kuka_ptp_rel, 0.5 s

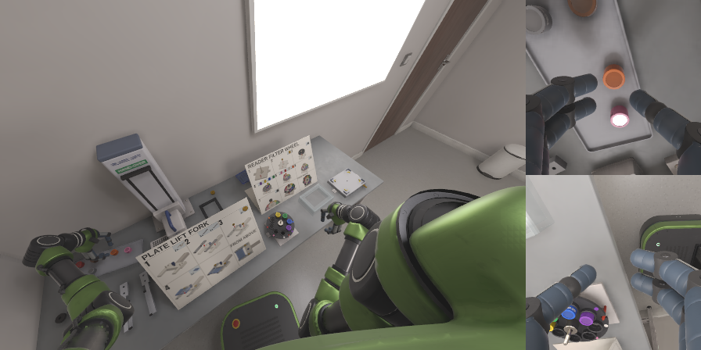R joints 52 -15 126 38 -85 133, 339 -410 916, 8 9 -99, -100 -4 -9, 30, tips 0 -24 146, 12 23 146, -12 23 146. L joints 41 28 66 37 -76 115, 566 555 867, 1 -2 -100, 93 -37 1, 28, tips 0 23 146, 12 -22 147, -12 -22 147. Torso joints 677. Base. Camera 106 -23 1678, 61 -21 -77, -32 -95 0

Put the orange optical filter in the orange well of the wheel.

R: GRIP(30.1)
L: PTP_REL {A1 -0.10, A2 -0.11, A3 0.09, A4 -0.04, A5 0.07, A6 0.09}
L: GRIP(27.9)
